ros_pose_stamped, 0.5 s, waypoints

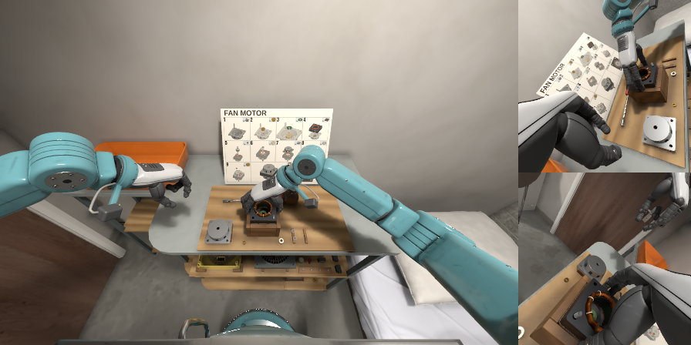R 428 -14 99, 1 0 -100, 2 100 0, 84, tips 15 -2 124, 24 98 125, 7 97 125. L 398 207 202, 0 0 -100, -77 64 0, 12, tips 15 -27 125, 15 -66 126, 6 -43 74. Base. Head 0 47. Camera 143 0 575, 68 0 -73, 0 -100 0
right_pose: {position: {x: 0.4282, y: -0.0138, z: 0.0987}, orientation: {x: 0.008, y: 1.000, z: 0.000, w: 0.006}}
right_gripper: {position: 0.0841}
right_thumb: {thumb_x: 0.0154, thumb_y: -0.0017, thumb_z: 0.1241}
right_index: {index_x: 0.0237, index_y: 0.0976, index_z: 0.1254}
right_middle: {middle_x: 0.0067, middle_y: 0.0972, middle_z: 0.1252}
left_pose: {position: {x: 0.3983, y: 0.2070, z: 0.2022}, orientation: {x: 0.424, y: -0.906, z: 0.001, w: 0.002}}
left_gripper: {position: 0.0125}
left_thumb: {thumb_x: 0.0155, thumb_y: -0.0272, thumb_z: 0.1247}
left_index: {index_x: 0.0154, index_y: -0.0660, index_z: 0.1256}
left_middle: {middle_x: 0.0063, middle_y: -0.0433, middle_z: 0.0742}
base: {forward: 0.0000, left: 0.0000, turn_left: 0.000}
head: {pan: 0.000, tilt: 0.823}

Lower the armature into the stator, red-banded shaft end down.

right_pose: {position: {x: 0.4280, y: -0.0139, z: 0.1077}, orientation: {x: 0.008, y: 1.000, z: 0.000, w: 0.006}}
right_gripper: {position: 0.0893}
right_thumb: {thumb_x: 0.0153, thumb_y: -0.0052, thumb_z: 0.1240}
right_index: {index_x: 0.0237, index_y: 0.0990, index_z: 0.1253}
right_middle: {middle_x: 0.0067, middle_y: 0.0990, middle_z: 0.1252}
left_pose: {position: {x: 0.3983, y: 0.2070, z: 0.2023}, orientation: {x: 0.424, y: -0.906, z: 0.001, w: 0.002}}
left_gripper: {position: 0.0128}
left_thumb: {thumb_x: 0.0154, thumb_y: -0.0269, thumb_z: 0.1248}
left_index: {index_x: 0.0153, index_y: -0.0658, index_z: 0.1255}
left_middle: {middle_x: 0.0062, middle_y: -0.0434, middle_z: 0.0738}
head: {pan: 0.002, tilt: 0.824}
